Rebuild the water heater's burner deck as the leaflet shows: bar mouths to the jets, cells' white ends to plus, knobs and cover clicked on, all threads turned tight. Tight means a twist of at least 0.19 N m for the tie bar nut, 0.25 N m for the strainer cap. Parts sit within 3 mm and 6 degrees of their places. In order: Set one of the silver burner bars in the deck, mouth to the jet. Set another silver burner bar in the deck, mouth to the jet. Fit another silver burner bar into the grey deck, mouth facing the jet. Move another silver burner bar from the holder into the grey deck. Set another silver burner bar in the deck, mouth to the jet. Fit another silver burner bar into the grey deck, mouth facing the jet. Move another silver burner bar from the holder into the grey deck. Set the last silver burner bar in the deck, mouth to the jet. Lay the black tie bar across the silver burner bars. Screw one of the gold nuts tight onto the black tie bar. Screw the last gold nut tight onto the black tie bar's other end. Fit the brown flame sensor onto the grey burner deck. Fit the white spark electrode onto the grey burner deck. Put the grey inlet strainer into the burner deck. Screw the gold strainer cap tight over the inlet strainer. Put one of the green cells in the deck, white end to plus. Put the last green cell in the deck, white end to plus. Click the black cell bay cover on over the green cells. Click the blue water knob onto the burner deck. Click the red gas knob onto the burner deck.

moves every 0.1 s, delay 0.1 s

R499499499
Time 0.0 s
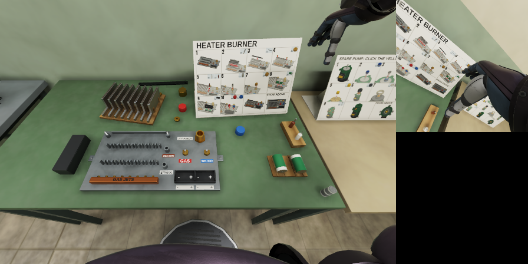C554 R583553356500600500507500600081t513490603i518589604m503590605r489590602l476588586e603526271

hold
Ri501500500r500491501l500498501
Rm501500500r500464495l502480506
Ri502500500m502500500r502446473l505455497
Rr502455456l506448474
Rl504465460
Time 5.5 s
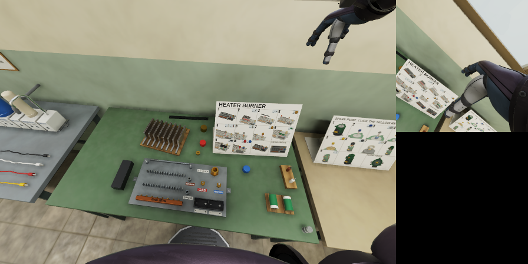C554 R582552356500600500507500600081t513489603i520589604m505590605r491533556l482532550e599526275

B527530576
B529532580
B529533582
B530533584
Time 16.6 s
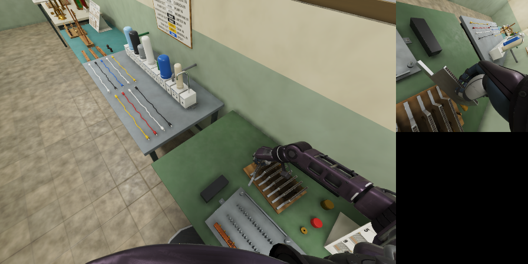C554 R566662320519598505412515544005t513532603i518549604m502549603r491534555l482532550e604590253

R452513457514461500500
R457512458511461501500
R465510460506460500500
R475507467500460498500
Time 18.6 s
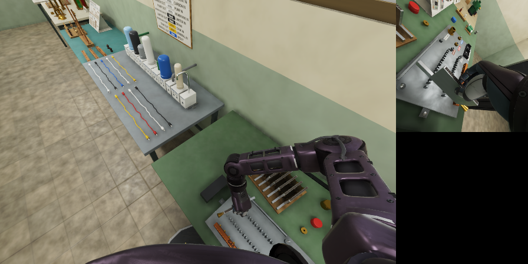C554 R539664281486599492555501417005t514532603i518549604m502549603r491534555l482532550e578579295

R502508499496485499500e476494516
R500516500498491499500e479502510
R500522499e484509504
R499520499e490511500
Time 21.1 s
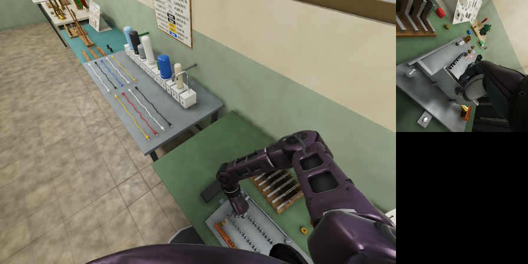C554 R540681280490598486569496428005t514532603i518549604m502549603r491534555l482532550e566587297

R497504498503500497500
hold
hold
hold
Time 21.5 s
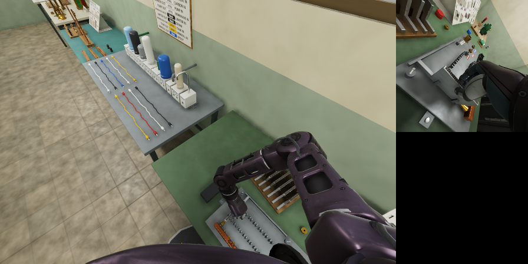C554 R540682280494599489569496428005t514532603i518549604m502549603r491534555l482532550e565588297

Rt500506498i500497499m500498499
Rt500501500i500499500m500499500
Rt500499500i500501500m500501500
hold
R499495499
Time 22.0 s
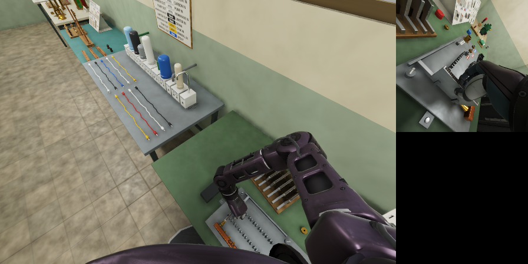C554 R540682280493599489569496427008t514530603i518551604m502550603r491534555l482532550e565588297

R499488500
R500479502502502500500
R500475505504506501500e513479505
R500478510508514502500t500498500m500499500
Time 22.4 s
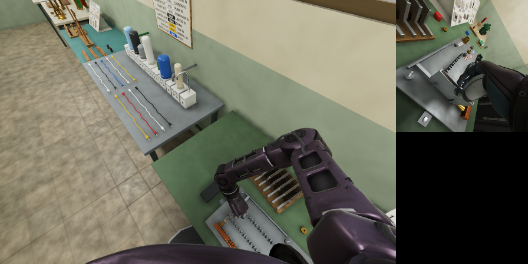C554 R540675281493599491567498425007t514531603i518551604m502550603r491534555l482532550e568583299

R500485515511521503500t499496501i501501501m501501502
R500492518514529505500i501502501m502503502e536493484
R501497518515534507500t499496501e540498477
R501502515514538509500m502503501
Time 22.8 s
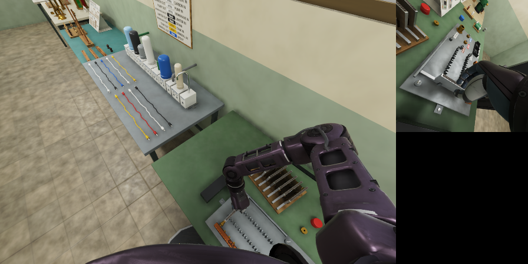C554 R540671288487599512537516408013t513527604i519552605m504552604r491534555l482532550e580579294

R501506513512539509500i501501500
R502508512510539510500
R505510511510539510500
R508511510509540511500
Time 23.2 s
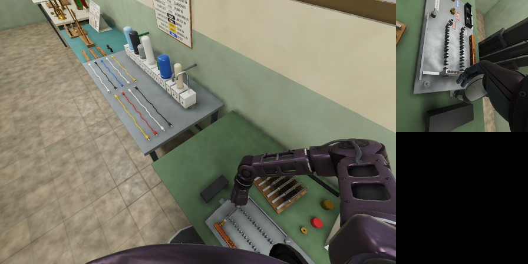C554 R541674294487594532485531406016t512525604i520553605m505554605r491534555l482532550e591580284

R510511509508540511500
R513510509508540511500
R515508510508540511500
R518506510507539512500e518502470
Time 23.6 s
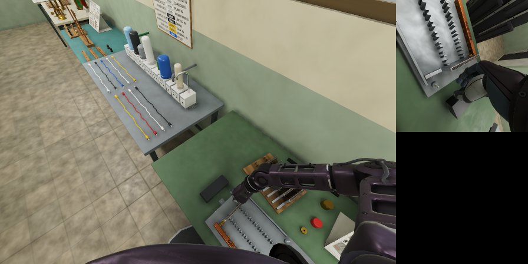C554 R546678298496588547437534430016t512525604i520553605m505554605r491534555l482532550e599583272

R519505511507539512500e515503471
R520503512507539513500
R520500514506538514500
R520497516505537515500
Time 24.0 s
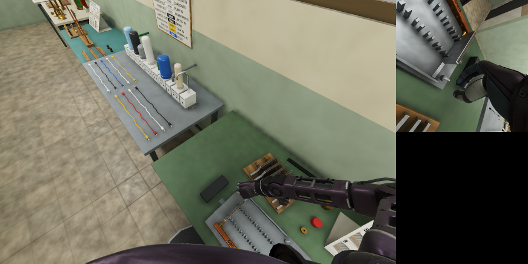C554 R554679303507584553407524474016t512525604i520553605m505554605r491534555l482532550e605585260

R521495520505535515500
R522494524504535516500
R523492531504535516500
R527492539501537516500
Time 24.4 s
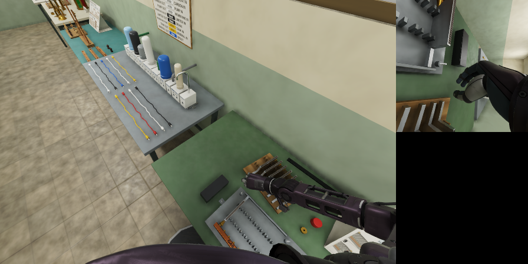C554 R563676313514584552402504520016t512525604i520553605m505554605r491534555l482532550e605589249

R532492545498538515500
R538494546493538514500
R541496541488536512500
R539498532485532511500
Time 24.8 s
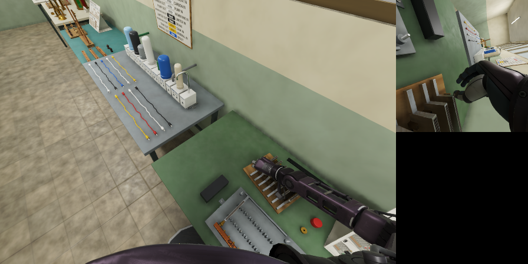C554 R577674328520591537423491564016t512525604i520553605m505554605r491534555l482532550e602596247

R533500523484527510500
R525501513486521508500
R517501507488516506500
R511502503492511504500
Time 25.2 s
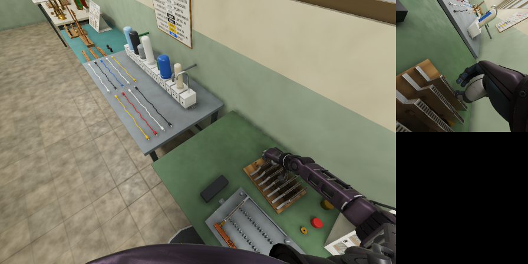C554 R588674334517598513447498585016t512525604i520553605m505554605r491534555l482532550e599598253

R506503502495506503500
R502503500
hold
hold
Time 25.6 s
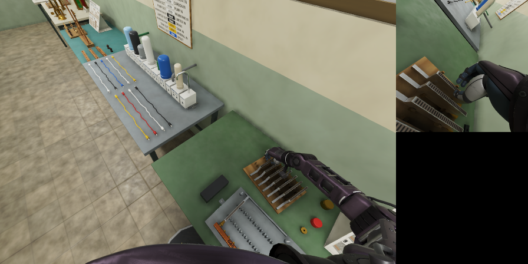C554 R590675334514599508451500587016t512525604i520553605m505554605r491534555l482532550e598598254

hold
R499503500
R499507500
R498511501501500499500
R498512501
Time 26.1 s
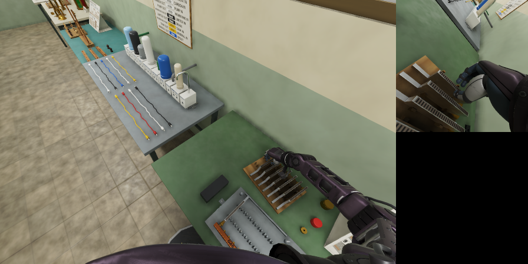C554 R590678335515599508451500587016t512525604i520553605m505554605r491534555l482532550e597599255

R498510500
R499506500
R499503500
hold
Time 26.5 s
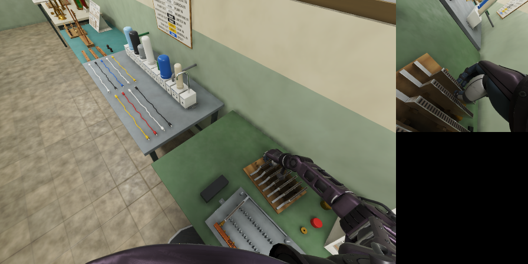C554 R590681335515598509451500587016t512525604i520553605m505554605r491534555l482532550e595601256

hold
hold
Rt501507500i498495499m499495498
Rt502511497i498495498
Rt502511497i499495499m499495498
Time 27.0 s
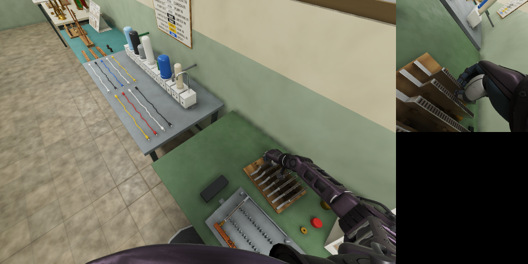C554 R590681335515598509451500587008t513530604i519550604m504550604r491534555l482532550e595601256

Rt502512496i499495498m499495498
Rt501512495
Rt501512495
hold
Ri500495498
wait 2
R498492499
R498484499
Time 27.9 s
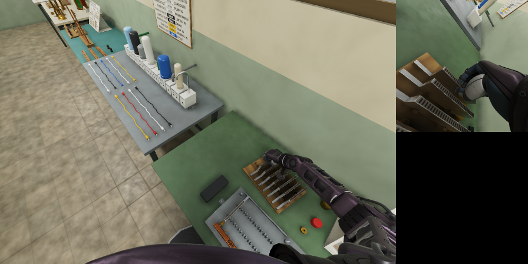C554 R590681335515598509451500587005t513532603i518550604m503550604r491534555l482532550e595601256

R499471499
R498462500
R494459501500498498500
R487465503501494496500
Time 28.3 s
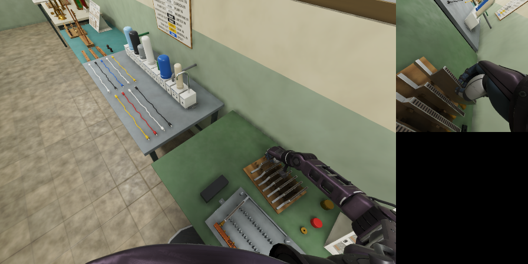C554 R589670335516598509451500587005t514533603i518550604m503550604r491534555l482532550e601595253

R473480507503487493500
R459493509504479490500
R446502506504471488500
R441505500504465487500
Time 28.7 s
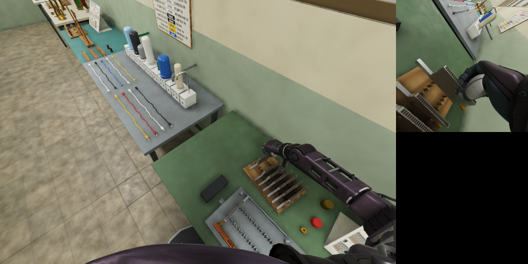C554 R579663338523596517435503576005t514533603i518550604m503550604r491534555l482532550e600595256

R440505491503461488500
R444503482502460489500
R452499475501459491500
R460495469501458493500
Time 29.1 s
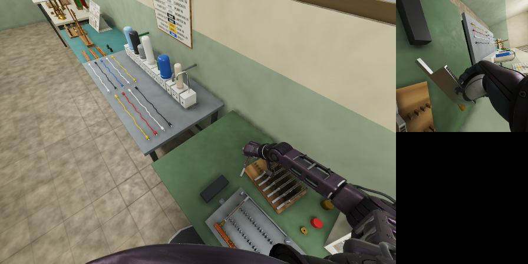C554 R557665334526591533407513535005t514533603i518550604m503550604r491534555l482532550e597596260

R469491466500458494500
R476488462499458495500
R483487460498458496500
R487487458497458497500
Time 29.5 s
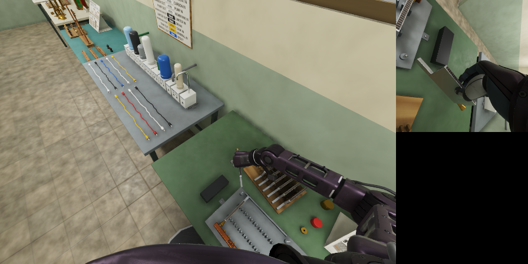C554 R545662322512589544404521482005t514533603i518550604m503550604r491534555l482532550e600591261

R489489457496458497500
R490493457495458497500
R491497458494458496500
R493500460493458496500
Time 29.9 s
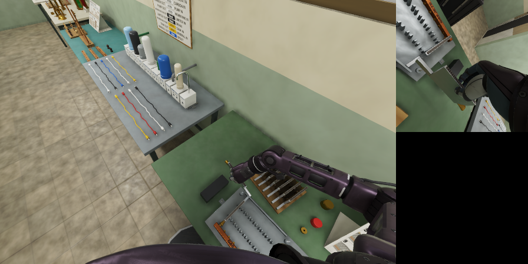C554 R541658306491591541429523433005t514533603i518550604m503550604r491534555l482532550e602588262

R495502462492459496500
R497503465492460496500e492497518
R499504468493462495500e491491525
R500504472493463495500e489487531
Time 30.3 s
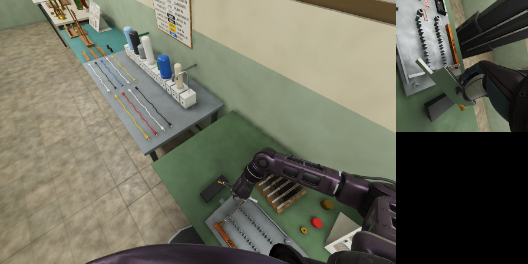C554 R539659291478594524475519405005t514533603i518550604m503550604r491534555l482532550e599588269

R502504474492464495500e485487533
R504504476492463494500e481486536
R506503480492464494500e477485537
R506503483493465494500e472485538
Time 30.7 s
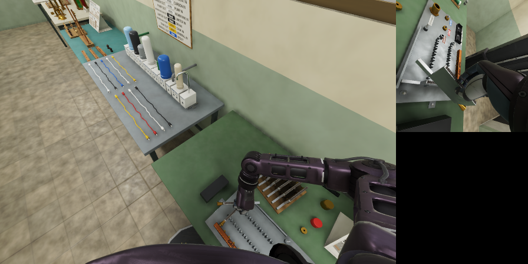C554 R540661281477597504524510403005t514533603i518550604m503550604r491534555l482532550e592582281

R506502487493468494500e470485536
R505502490494472494500e469487532
R504506493495478495500e471492525
R502511495497484497500e473497519
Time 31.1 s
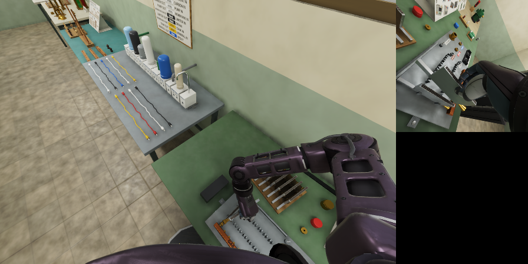C554 R543662276486598488561499421005t514533603i518550604m503550604r491534555l482532550e581578294

R501519497498491498500e476504513
R500523499e483510506
R499520499e490512500
R499514499e495509498
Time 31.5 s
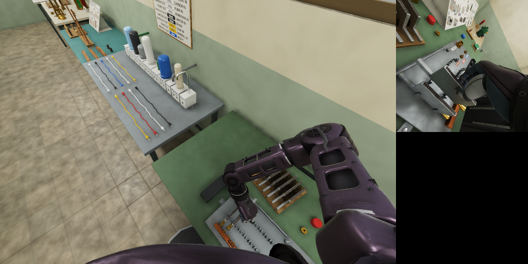C554 R544670275490598484569496428005t514533603i518550604m503550604r491534555l482532550e574581297

hold
hold
hold
R499500500
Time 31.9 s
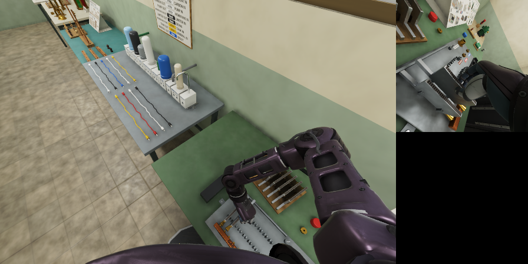C554 R544673275489598484569496428005t514533603i518550604m503550604r491534555l482532550e574582296

R499501501498500501500
R499502502496499502500
R499503502496499502500
R499505500
R499506499
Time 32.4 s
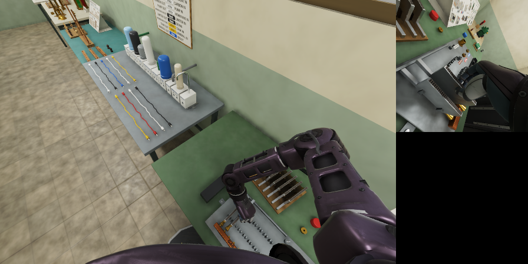C554 R543674275487597480570495429005t514533603i518550604m503550604r491534555l482532550e573583296

R499506499
R500506500
R499506500
R499506500
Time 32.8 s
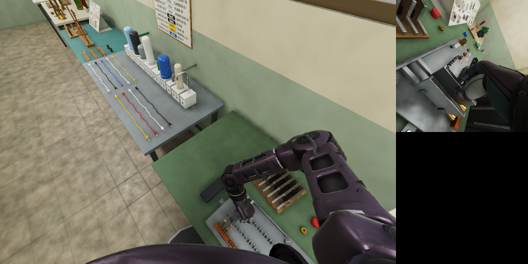C554 R544677275487597480570495429005t514533603i518550604m503550604r491534555l482532550e572585295

R500506500
R501505501
R500505500501500499500
R498505499502500498500
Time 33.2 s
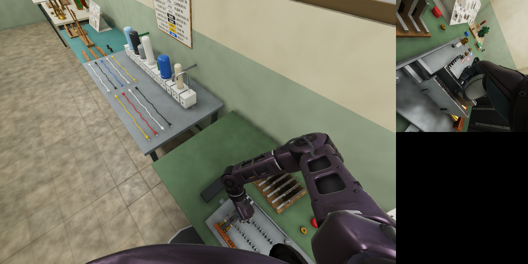C554 R544679276487597480570495429005t514533603i518550604m503550604r491534555l482532550e572587295

R497506498503500497500
R497506498503500496500
R497505498503500496500
hold
